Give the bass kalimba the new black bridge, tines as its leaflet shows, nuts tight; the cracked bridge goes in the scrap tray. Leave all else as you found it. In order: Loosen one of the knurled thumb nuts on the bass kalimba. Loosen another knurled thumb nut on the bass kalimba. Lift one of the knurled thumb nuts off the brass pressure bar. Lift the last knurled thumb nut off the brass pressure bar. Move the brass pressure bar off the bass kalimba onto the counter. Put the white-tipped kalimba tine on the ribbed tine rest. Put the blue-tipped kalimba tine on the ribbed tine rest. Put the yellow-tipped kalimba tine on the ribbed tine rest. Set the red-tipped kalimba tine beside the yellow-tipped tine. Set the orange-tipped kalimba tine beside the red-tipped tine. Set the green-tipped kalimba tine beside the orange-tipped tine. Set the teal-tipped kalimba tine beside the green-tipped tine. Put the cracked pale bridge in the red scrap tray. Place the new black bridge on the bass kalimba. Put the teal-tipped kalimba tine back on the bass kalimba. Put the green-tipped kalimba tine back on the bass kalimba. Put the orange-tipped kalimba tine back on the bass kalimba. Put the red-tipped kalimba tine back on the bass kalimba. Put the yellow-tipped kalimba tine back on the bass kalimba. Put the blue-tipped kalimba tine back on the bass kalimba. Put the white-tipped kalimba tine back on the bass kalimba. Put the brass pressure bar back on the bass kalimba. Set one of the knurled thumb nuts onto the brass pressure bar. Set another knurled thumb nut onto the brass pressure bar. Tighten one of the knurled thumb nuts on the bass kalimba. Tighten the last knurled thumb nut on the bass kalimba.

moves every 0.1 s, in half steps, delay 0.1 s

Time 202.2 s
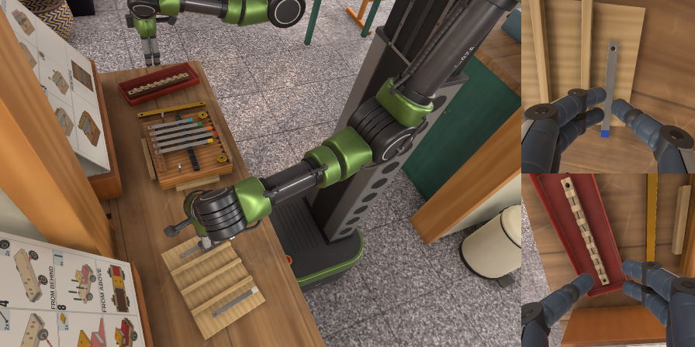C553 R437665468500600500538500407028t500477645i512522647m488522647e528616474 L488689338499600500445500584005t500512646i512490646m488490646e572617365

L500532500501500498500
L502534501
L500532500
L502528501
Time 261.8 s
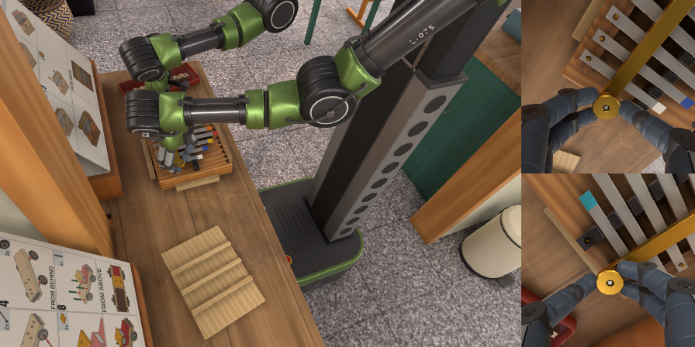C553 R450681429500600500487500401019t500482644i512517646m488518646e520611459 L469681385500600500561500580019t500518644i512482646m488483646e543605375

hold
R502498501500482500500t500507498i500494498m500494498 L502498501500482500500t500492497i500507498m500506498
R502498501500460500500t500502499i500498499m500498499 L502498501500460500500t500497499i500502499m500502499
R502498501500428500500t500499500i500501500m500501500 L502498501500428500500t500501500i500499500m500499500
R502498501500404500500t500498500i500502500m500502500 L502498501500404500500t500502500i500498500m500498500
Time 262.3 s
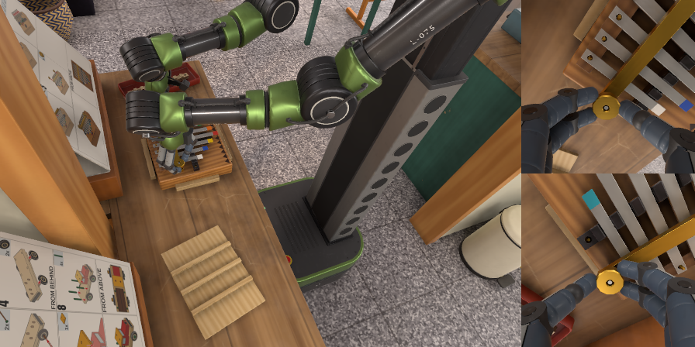C553 R450681429500600500494500400020t500481645i512518646m488518646e521612459 L468681386500600500555500584019t500519644i512482646m488482646e543606375

R502498501500388500500t500497500i500503500m500504500 L502498501500388500500t500503500i500497500m500497500
R500498500500380500500t500496500i500504500m500504500 L502498501500380500500t500503500i500496500m500496500
R500498500500378503500m500504500 L502498501502378501500t500503500m500497500
R500498500500376503500t500497500i500504500 L502498501502376501500t500503500i500497500m500497500
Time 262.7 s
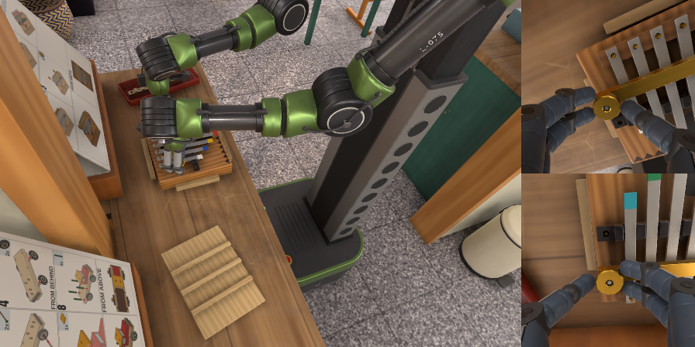C553 R450681429501600500554499416028t500477645i512522646m488522646e531616465 L468681386501600499495501600027t500522645i512478646m488478646e555612375

R502498501500376503500 L502498501500376503500t500503501m500497501
R502496501499376502500t500498501m500501501 L502498501500376503500i500498501
R500496500499376502500m500501501 L502498501500378503500
R500498500499380502500t500503501i500497501m500497501 L502498501500380503500t500496500i500503501m500504500
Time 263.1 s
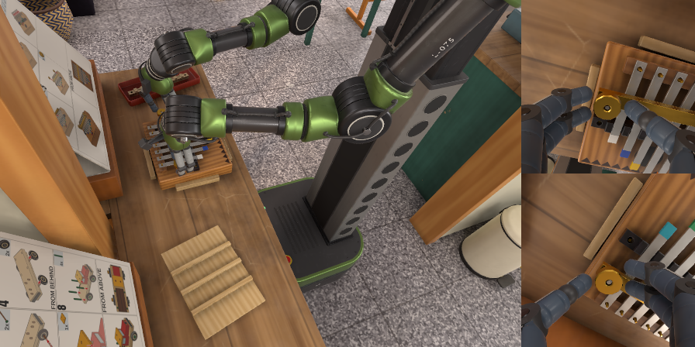C553 R450681429501600500592499460033t500475645i512524646m488524646e537618470 L468681385501600499440501580032t500526645i512476646m488476647e564615376

R500498500498396503500t500511500i500489500m500489500 L502498501500396503500t500489500i500511500m500511500
R500498500498420503500t500506500i500495500m500495500 L499498502500420503500t500495499i500504499m500504499
R499496502498466503500t500506498i500496499m500495499 L500498503500466503500t500499500i500503500m500502500
R502498501499512502500t500511495i500495497m500493497 L502498501499512502500t500498499i500501499m500501499
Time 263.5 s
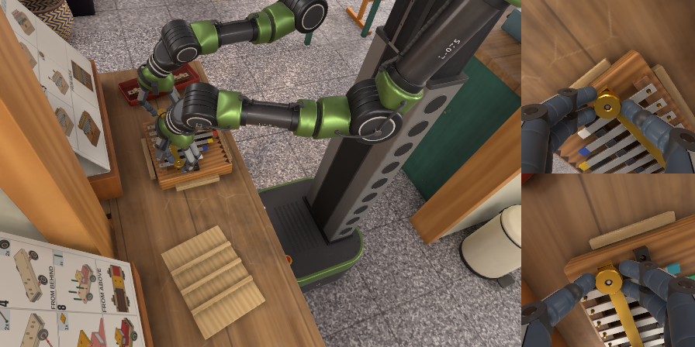C553 R450681429501600500598499522022t500480646i512519647m488519647e542619475 L468681385501600500405500530022t500521646i512481646m488481647e571617378

R502498501500558500500t500517492i500488495m500487495 L504498501500558500500t500490497i500508498m500508498
R503498502500592500500t500511495i500493497m500491496 L504498501500590500500t500484494i500513496m500513496
R503498502502612501500t500512495i500493497m500490496 L503498502500610500500m500511497
R503496502502620501500t500513495i500491497m500489496 L503498502502620501500
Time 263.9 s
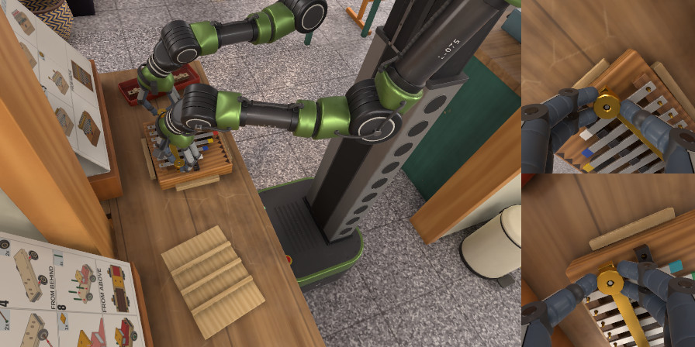C553 R450681429501600500600499501019t500482644i512517645m488518646e541619473 L468681386501600500413501549019t500519645i512482646m488483646e569617377

R502496501503624502500t500516494i500490497m500488496 L503498502502624501500t500484494i500512496m500511496
R502496501502624501500 L504498501503626500500t500487495i500510497m500509497
R502496501502624501500t500516494i500489497m500486495 L504498501503624500500
R502496501502624501500 L504498501503624500500
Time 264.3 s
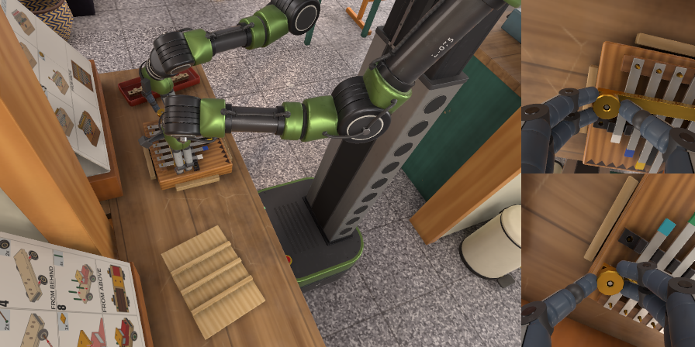C553 R450681429501600500580499440018t500482644i512517645m488518646e535617468 L468681386500600499461501592018t500519645i512482646m488484646e561614376

R502496501502624501500 L503498502503624500500
R502496501503620500500 L503498502501620498500
R502496501503606500500 L503498502501606498500
R502496501501582498500t500512495i500491497m500489496 L503498502501580498500t500490497i500509498m500507498
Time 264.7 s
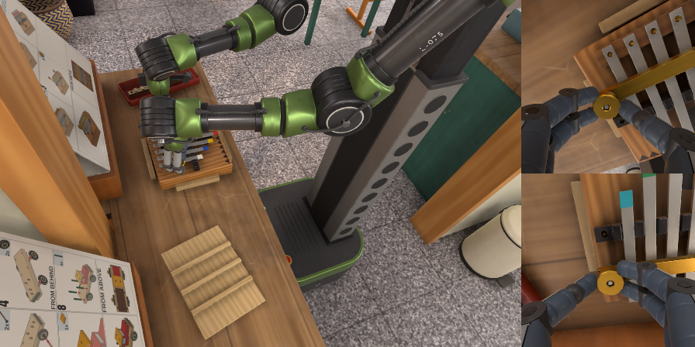C553 R450681429500600499525499403018t500482644i512517646m488518646e526614462 L469681386500600499526501596018t500519645i512482646m488484646e549609375

R502496501501536498500t500504499i500497499m500496499 L503498502501536498500t500497499i500503499m500503499
R500496500500488500500t500499500i500501500m500501500 L503498502500488500500t500501500i500499500m500499500
R499496502500440500500t500498500i500502500m500502500 L503498502500442500500t500502500i500498500m500498500
R500498500500408500500t500497500i500503500m500503500 L502498501500408500500t500503500i500497500m500497500
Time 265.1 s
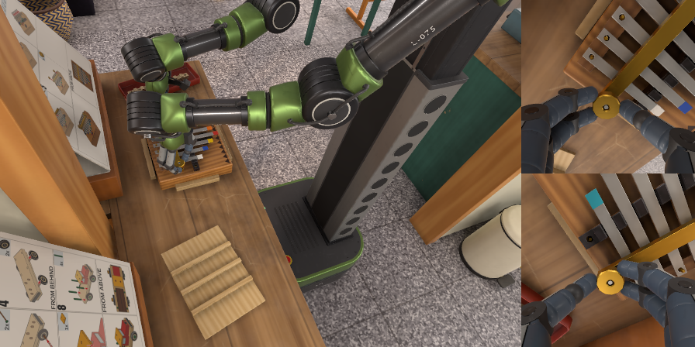C553 R450681429500600500499500400021t500480645i512519646m488519646e522612460 L469681386500600500550500586021t500520645i512481647m488482646e545607375

R500498500500388500500t500496500i500503500m500504500 L502498501500388500500t500504500i500496500m500497500
R502498501500380500500t500497500i500502500 L502498501502378501500t500505501i500495500m500494500
R500498500499378502500t500498500i500503500 L500498500502376501500m500495500
R500498500499376502500t500498500i500503500m500502500 L500498500502376501500t500503500
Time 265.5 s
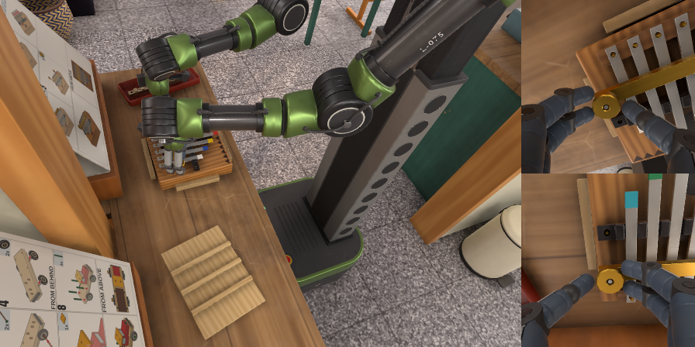C553 R450681429501600500547500412028t500477645i512522646m488523646e528615463 L468681386501600499503501600029t500523645i512477647m488478647e553611375

R500498500499376502500t500498500 L500498500500378503500
R500498500499376502500t500498501i500502501 L499498502500378503500t500501500
R500498500499378502500t500498501 L502498501500378503500
R501498498498380503500t500502501i500497501m500497501 L500498500500380503500t500497500i500505500m500504500
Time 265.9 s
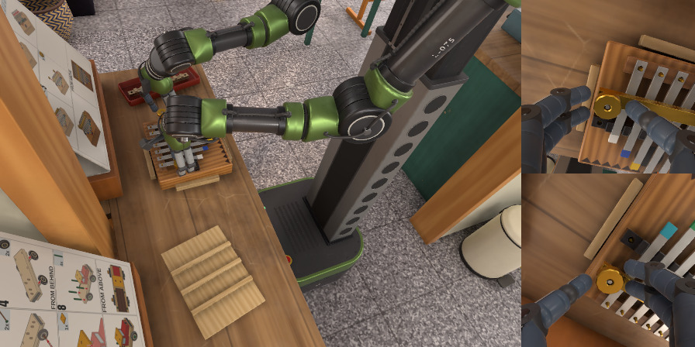C553 R450681429502600500595499468033t500475645i512525646m488524646e539618471 L468681385501600500434501575035t500526645i512474647m488475647e566616377

R500498500499396504500t500511500i500488500m500489500 L500496500500396503500t500488500i500512500m500512500
R500496500499420504500t500505499i500496499m500497500 L499496502500420503500t500496499i500504499m500503499
R500496500499466504500t500502500i500497500m500497500 L500498503500464503500t500498500i500503500m500502500
R502498501499512502500t500503499i500497499m500497499 L502498501499510502500t500499500i500501500m500502500
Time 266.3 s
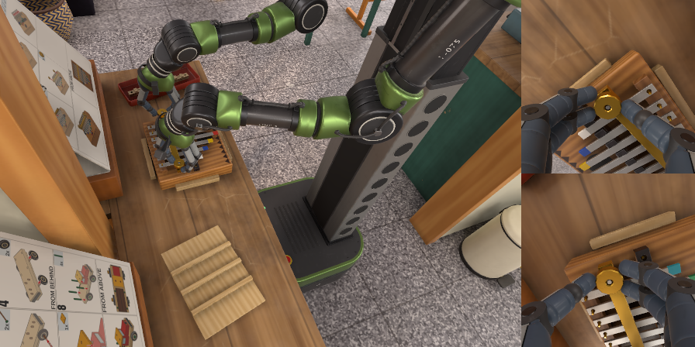C553 R450681429501600501598499518022t500480646i512519647m488519647e542619474 L468681385501600500406501534022t500521646i512481647m488481647e570617378

R502500501500558500500t500511496i500490497m500491497 L502498501499558502500t500491497i500508498m500507498
R502500501500592500500t500518493i500485495m500486495 L503500502500592500500t500485495i500512496m500512497
R502498501500612500500t500519492i500485495m500484495 L502500501500612500500t500490497i500508497m500506498
R502498501502620501500m500485495 L503498502500620500500t500489496i500509497m500506498
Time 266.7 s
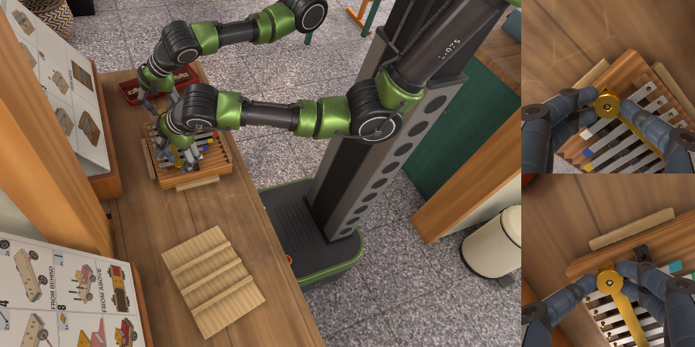C553 R450681429501600500600499501019t500481645i512517646m488518646e541619473 L468681386501600500413501549019t500519645i512482647m488484646e569617377

R502498501502624501500i500487495 L503498502502624501500t500488496i500510497m500507498
R502498501502624501500 L503498502503624500500t500486495i500512496m500509497
R502498501502624501500 L503498502503624500500
R502498501502624501500 L504498501503624500500t500486495i500513496m500510497
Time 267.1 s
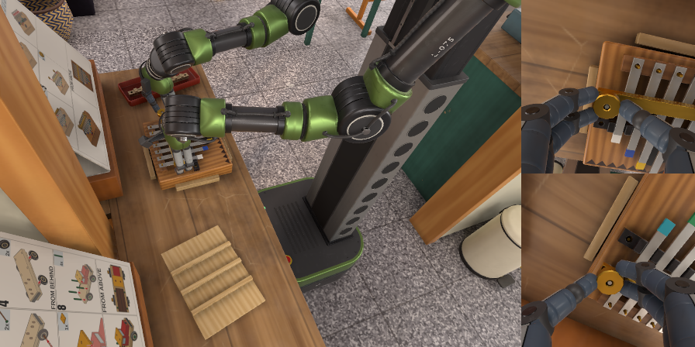C553 R450681429501600499580499440018t500482644i512516646m488518646e535617468 L468681386500600499461501592019t500519645i512482647m488484646e561614376

R502498501502626501500 L504498501503624500500i500513495
R502496501503622500500 L504498501501620498500t500485494i500514495
R502496501503606500500 L503498502501604498500m500510496
R502496501503582500500t500514495i500490496m500489496 L503498502501580498500t500489496i500511496m500508497
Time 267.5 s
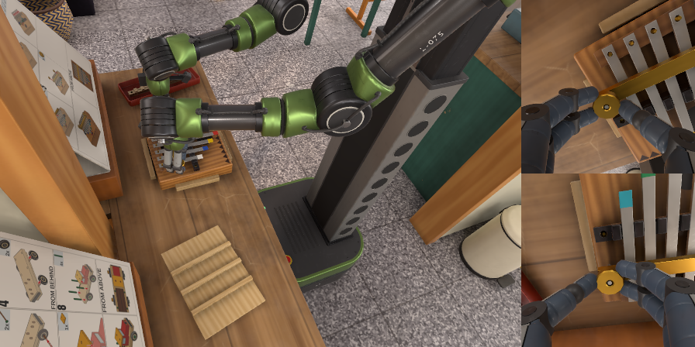C553 R450681429500600499525499403018t500482644i512516646m488518646e526614462 L469681386499600499526501596018t500518645i512482647m488484646e549609375

R500496503501536498500t500505499i500496499m500496499 L503496502501536498500t500496499i500504499m500503499
R500496503501490498500t500499500i500501500m500501500 L503498502501490498500t500501500i500499500m500499500
R500498503500442500500t500498500i500502500m500502500 L502498501500442500500t500502500i500498500m500498500
R502498501500408500500t500497500i500503500m500503500 L502498501500408500500t500504500i500497500m500497500
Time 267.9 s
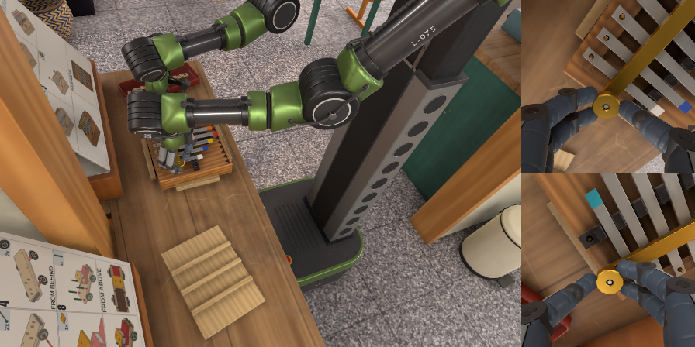C553 R450681429500600500496500400020t500481645i512518647m488519647e521612459 L469681386500600500553500585020t500519645i512481647m488482646e544606375

R502498501500388500500t500496500i500503500m500504500 L502498501500388500500t500504500i500496500m500497500
R502498501500380500500t500494500i500506500m500505500 L502498501500380500500t500507500i500495500m500494500
R500498500500378500500t500496500m500504500 L499498502502376501500t500504500
R500498500500376503500 L500498500500376503500
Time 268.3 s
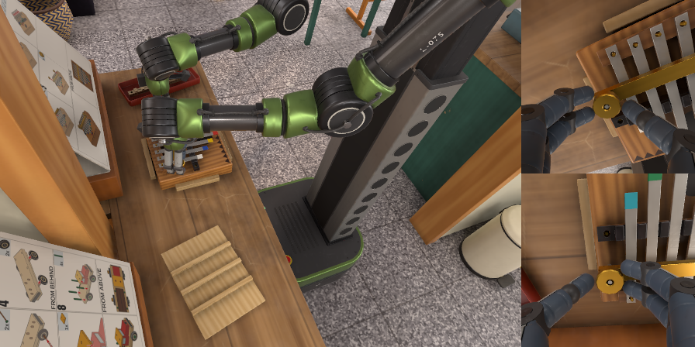C553 R450681429501600500554499416031t500475645i512523647m488523647e531616465 L468681386501600499495501600031t500525645i512476647m488477646e556612375

R501498498500376503500 L499498502500376503500
R500498500500376503500t500499501 L500498500500378503500
R501498498499378502500 L502498501500378503500
R500498500499380502500t500503500i500496500m500496500 L500498500500380503500t500497501i500505500m500504501
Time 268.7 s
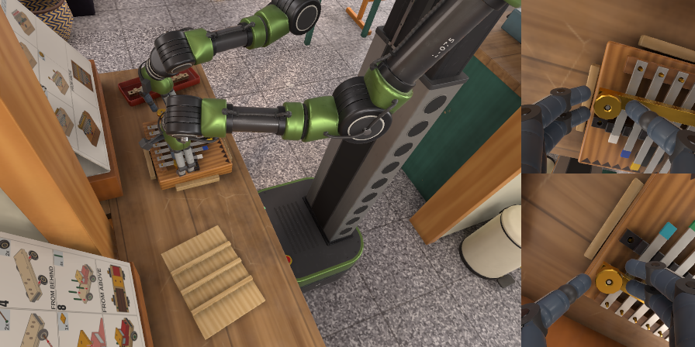C553 R450681429501600500592499460034t500474645i512526647m488525647e537618470 L468681386501600499440501580034t500526645i512474647m488475646e564615376

R500498500498396503500t500512500i500488500m500488500 L499496502500396503500t500489501i500512500m500511501
R500498500498418503500t500505498i500496499m500496499 L499496502500416503500m500511500
R500496500498448503500t500502500i500498500m500498500 L500498503500446503500t500495499i500505499m500505499
R502498501499472502500t500501500i500499500m500499500 Lt500491495i500506497m500506497
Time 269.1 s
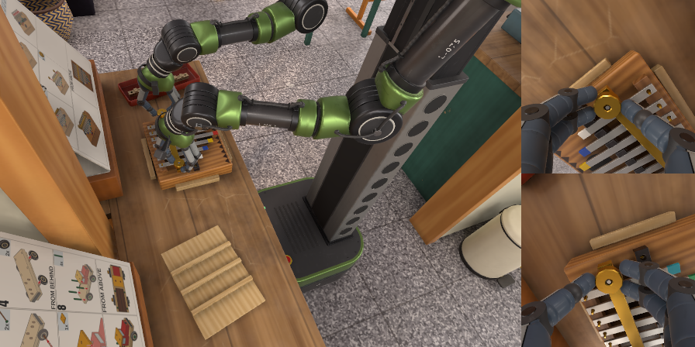C553 R450681429500600500598499518022t500480646i512519647m488518647e542619474 L468681385501600500406501533021t500520646i512482647m488482647e570617378

Rt500509498i500492498m500492498 Lt500484491i500512494m500511494
Rt500516494i500487496m500487496 Lt500483492i500513495m500512495
Rt500520491i500484494m500484494 L503496500t500482493i500515495m500514495
Rt500516493i500487495m500486495
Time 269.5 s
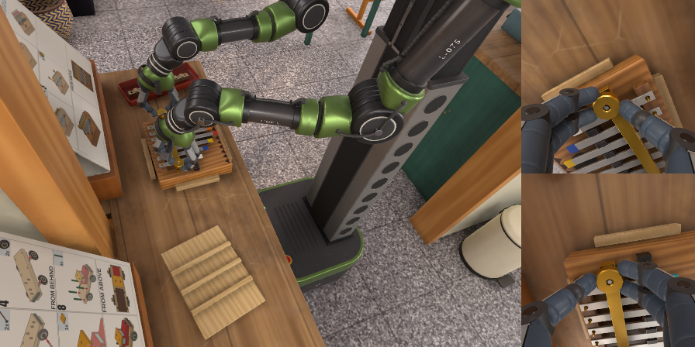C553 R450681429500600500595500530020t500481645i512518646m488518647e543619475 L468681385500600500402500521018t500519644i512483646m488483646e571617378

R503498500500504500500t500512496i500490497m500489497 L503496500500504500500
R503498500500518500500m500489496 L503496500500518500500m500513495
R503498500500540500500 L503496500500540500500
R503498502500570500500 L504496501500570500500
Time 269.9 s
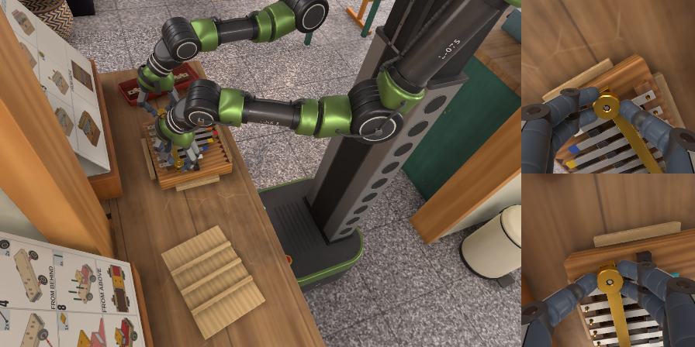C553 R450681429500600500597500523019t500482645i512517646m488518646e543619475 L468681386500600500404500529018t500519645i512483646m488484646e571617378

R503498502500596500500 L503498502500596500500
R503498502502612501500 L503498502500612500500
R503498502502620501500 L503496502502620501500
R503498502502624501500t500515494i500490496m500488496 L504496501502624501500
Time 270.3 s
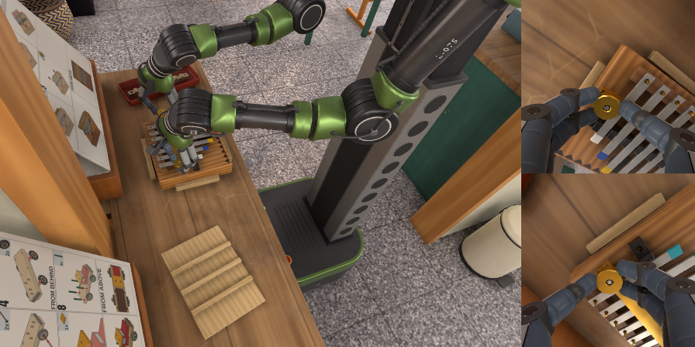C553 R450681429501600500597499477019t500481645i512517646m488517646e540619472 L468681386501600499427502568018t500519645i512483646m488484646e568616377

R503498502502624501500t500513495i500491497m500490497 L504496501503626500500
R503498502502624501500 L504496501503626500500
R503498502503624500500 L504496501503626500500
R503498502503624500500m500489496 L504496501503624500500
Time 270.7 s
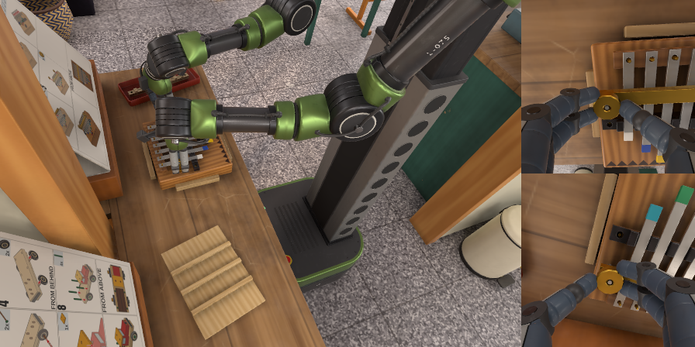C553 R450681429500600499562499422019t500482645i512517646m488518646e533617466 L468681386500600499485501599018t500519645i512483646m488484646e558613375

R503498502503620500500 L504496501501622498500
R503498502503606500500 L504496501501606498500
R503498502503582500500t500509497i500493498m500492498 L504496501501582498500t500486495i500511496m500509497
R503498502501536498500t500503499i500497499m500497499 L504496501501534498500t500495499i500504499m500503499
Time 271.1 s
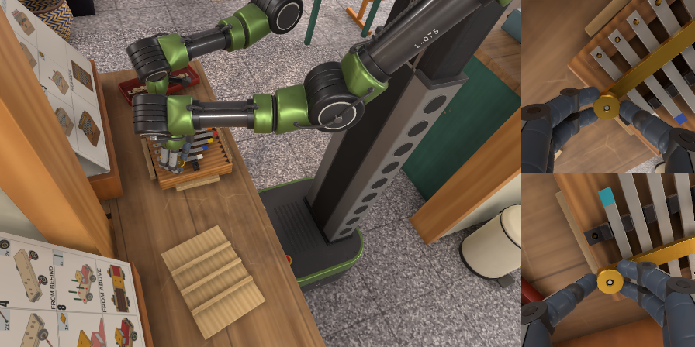C553 R450681429500600500504500400019t500482645i512517646m488518646e523613460 L468681386499600499546501589018t500519645i512483646m488484646e547608375

R502498501500488500500t500499500i500501500m500501500 L503496502501488498500t500501500i500499500m500499500
R502498501500440500500t500498500i500502500m500502500 L503496502501440498500t500502500i500498500m500498500
R502498501500408500500t500497500i500503500m500503500 L502498501500408500500t500503500i500497500m500497500
R503498500500388500500t500496500i500503500m500504500 L502498501500388500500t500504500i500496500m500497500
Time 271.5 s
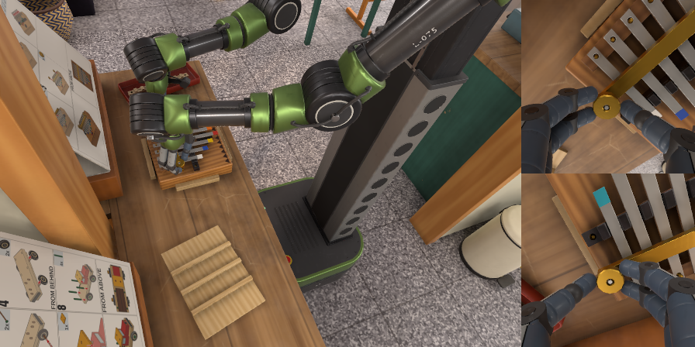C553 R450681429500600500517500401024t500479645i512520647m488520647e524613460 L468681386500600500535500594024t500521645i512480647m488481646e547608375

R500498500500380500500t500494500i500505500m500506500 L502498501500380500500t500506500i500494500m500494500
R500498500499378502500m500504500 L500498503502378501500t500504500m500495500
R498498499499376502500 L500498500502376501500
R501498498499376502500 L500498500502376501500
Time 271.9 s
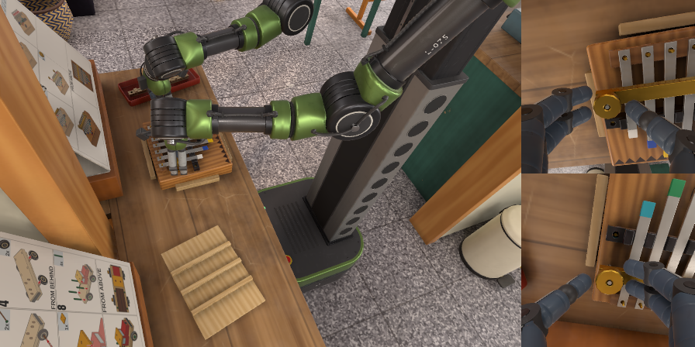C553 R450681429501600500567499426034t500474645i512524647m488525647e531616465 L468681386501600499478501598033t500526645i512475647m488476646e556612375

R501496498500376503500i500501500 L500498500500376503500
R501496498499378504500 L502498501500378503500
R500496500498380503500t500503501i500495500m500495500 L500498500500380503500t500497500i500505499m500504500
R500498500498396503500t500511501i500488500m500488500 L499496502500396503500t500489500i500512499m500512500
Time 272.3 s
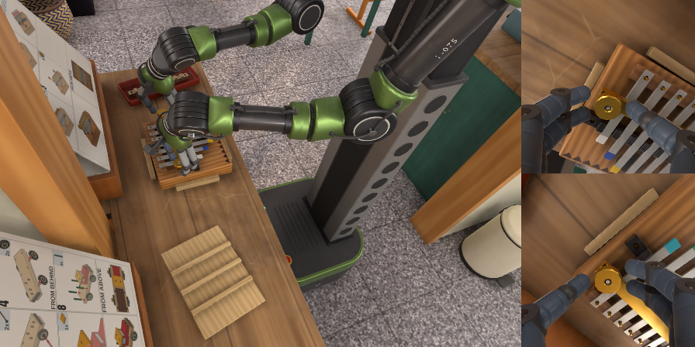C553 R450681428501600501599499484035t500473645i512525647m488525647e539618471 L468681385501600500422501563034t500526645i512474647m488475646e566616377

R498498499498420503500t500511500 L499496502500420503500i500512500m500511500
R497498500498466503500t500504499i500497499m500497499 L500498503499466502500t500496499i500503499m500503499
R500498500499512502500t500507496i500495497m500496497 L502498501499512502500t500492496i500505497m500505497
R502500501500558500500t500514493i500489494m500490495 L502500501500558500500t500485493i500511495m500511495
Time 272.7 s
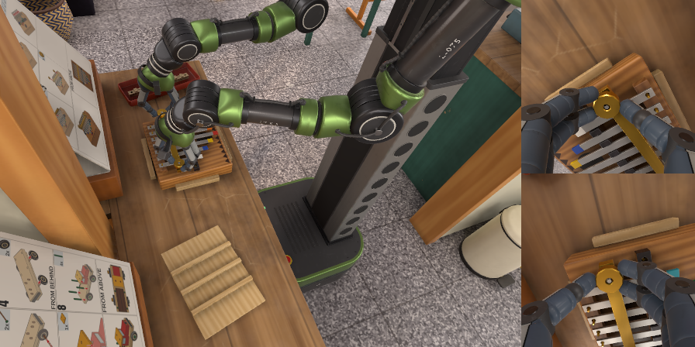C553 R450681428500600500597500522021t500480646i512519647m488518647e542619475 L468681385500600500404500529021t500520645i512482647m488482647e571617378

R502498501500592500500i500488495 L502498501500592500500t500484493i500512495m500512495
R503496502502612501500i500489496 L502498501500612500500t500483494i500514496m500513496
R503496502502620501500t500515494i500487496m500488496 L503496502502620501500t500484494
R503496502502624501500t500517493i500486495m500487495 L504496501502624501500
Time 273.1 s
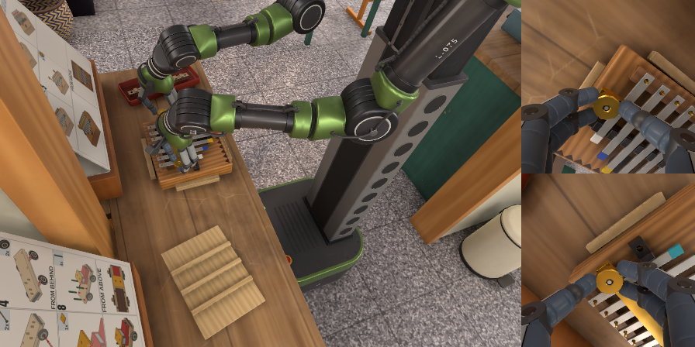C553 R450681429501600500597499477019t500481644i512517646m488517646e540619472 L468681386501600499427502568018t500518644i512483646m488483646e567616377

R503496502502624501500 L504498501504624501500i500513495
R503496502502624501500 L504498501503626500500
R503496502502624501500 L504498501503624500500
R503496502503624500500 L504496501503624500500
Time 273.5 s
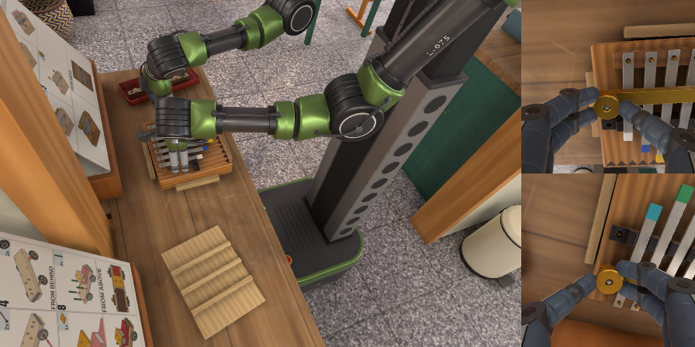C553 R450681429500600499562499421018t500481644i512517646m488517646e533617466 L468681386500600499485501599018t500518644i512483646m488483646e558613375

R504496501503620500500 L504496501501622498500
R504496501503604500500 L504496501501606498500
R504496501503580500500t500513496i500490497m500490497 L504496501501582498500t500488496i500510497m500509497
R504496501501534498500t500504499i500497499m500497499 L504496501501536498500t500496499i500503499m500503499
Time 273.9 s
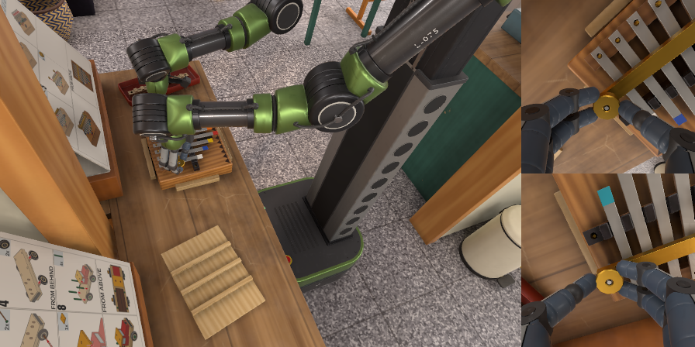C553 R450681429500600500504500400018t500481644i512517646m488517646e523613460 L468681386499600499546501589018t500518644i512483646m488483646e547608375

R504496501501488498500t500499500i500501500m500501500 L503496502501490498500t500501500i500499500m500499500
R502496501500442500500t500498500i500502500m500502500 L502498501501442498500t500502500i500498500m500498500
R502496501500408500500t500497500i500503500m500503500 L502498501500410500500t500503500i500497500m500497500
R502498501500388500500t500496500i500504500m500504500 L502498501500390500500t500504500i500496500m500497500
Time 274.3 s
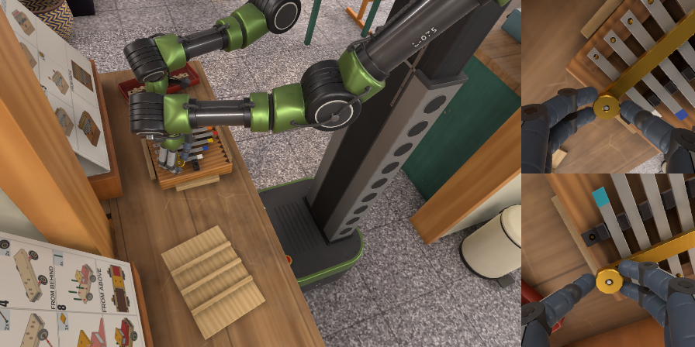C553 R450681429500600500516500401024t500478645i512519646m488519646e524613460 L468681386500600500534500594023t500521645i512481646m488480646e547608375

R502498501500380500500t500495500i500505500m500506500 L502498501500380500500t500505500i500495500m500495500
R500498500499378502500t500497500i500505500 L502498501502378501500i500496500
R500498500499376502500 L500498500502376501500i500497500
R500498500500376503500 L500498500502376501500m500498500
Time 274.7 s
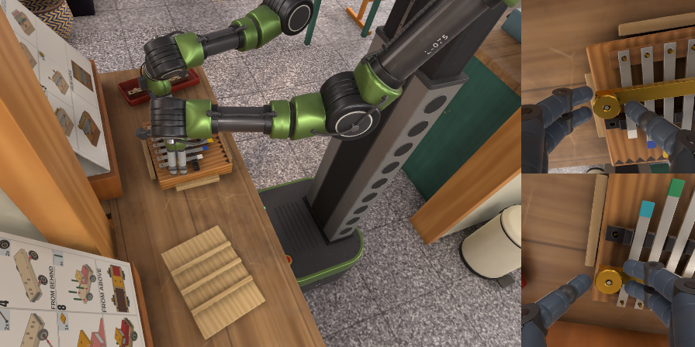C553 R450681429501600500567499426033t500474645i512524646m488524646e531616465 L468681386501600499479501598032t500526645i512476646m488476646e556612375

R500498500500376503500t500499500 L500498500500376503500
R500498500498378503500 L502498501499378502500
R500496500498380503500t500503500i500497500m500497500 L502498501499380502500t500497500i500503500m500504500
R500496500498396503500t500511500i500489500m500489500 L502498501500396503500t500490500i500511500m500511500
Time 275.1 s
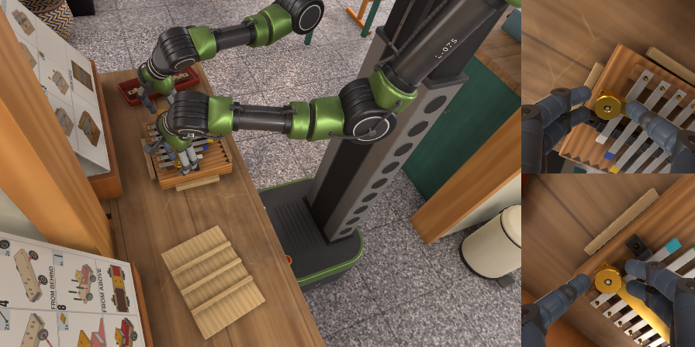C553 R450681429501600500599499484034t500474645i512525646m488525646e539618471 L468681385501600500422501563034t500526645i512475646m488475646e566616377

R498496499499416504500 L499498502500416503500t500490500m500511500
R498498499498448503500t500501500i500499500m500499500 L499498502500448503500t500499500i500501500m500501500
R501500498499472502500t500505497i500498498m500498498 L500498500500472503500t500495498i500503498m500503498
Rt500512494i500492496m500492496 Lt500488495i500509496m500510496
